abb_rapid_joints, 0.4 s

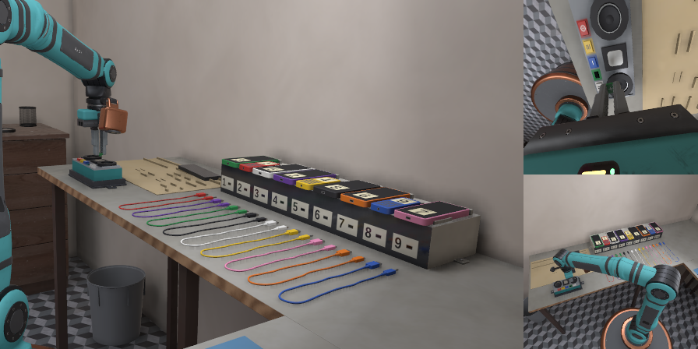R joints -66 -3 110 -1 73 132, 287 501 95, 1 0 -100, 91 41 1, 11. Camera 289 -1099 360, 29 94 -20, 96 -29 5
MoveAbsJ [-65.9,-3.5,110.1,-0.6,73.2,131.8], vmax, fine, tool0;
g_MoveTo 10.6;

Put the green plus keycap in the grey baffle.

MoveAbsJ [-68.8,-3.7,111.7,-0.1,72.2,137.0], vmax, fine, tool0;
g_MoveTo 0.0;
